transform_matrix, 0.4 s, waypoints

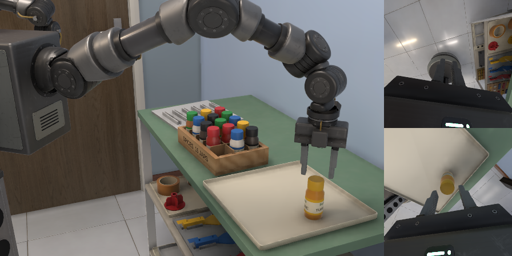R 158 -825 908, 0 0 -100, -2 -100 0, 50. L 526 168 931, 0 0 -100, 19 -98 0, 16. Base. Camera -790 -868 1375, 87 32 -36, 34 -94 -2
right matrix: 1.000 -0.016 -0.004 0.158 -0.016 -1.000 0.001 -0.825 -0.004 0.000 -1.000 0.908; gripper: 0.050
left matrix: 0.982 0.189 0.003 0.526 0.189 -0.982 -0.002 0.168 0.002 0.002 -1.000 0.931; gripper: 0.016
base: 0.000 0.000 0.000

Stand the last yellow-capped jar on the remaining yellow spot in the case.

right matrix: 1.000 -0.015 -0.004 0.160 -0.015 -1.000 0.001 -0.824 -0.004 -0.001 -1.000 0.874
